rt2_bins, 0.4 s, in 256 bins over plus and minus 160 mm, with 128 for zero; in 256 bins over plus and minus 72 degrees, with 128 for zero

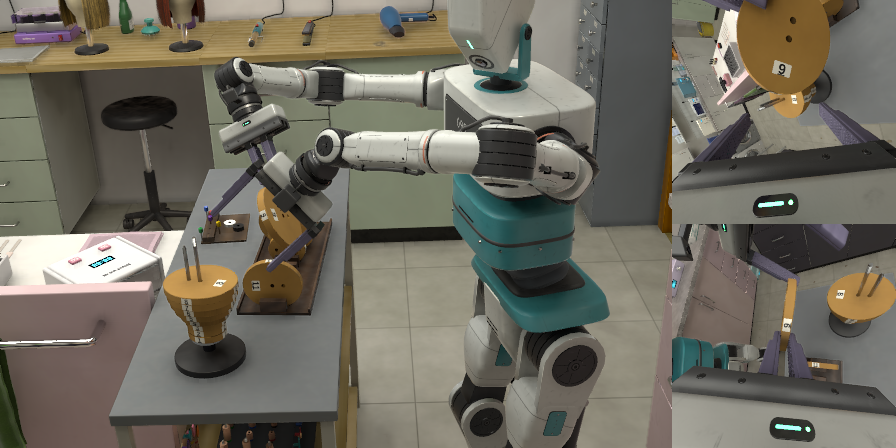R 514 -19 282, -17 62 -76, 84 -31 -44, 14. L 597 116 274, 61 -36 -71, -59 39 -71, 128. Base. Camera 725 1531 994, -18 -88 -45, -97 23 -6

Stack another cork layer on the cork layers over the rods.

0 135 149 124 144 113 147 255 81 125 168 145 120 110 0 128 128 128
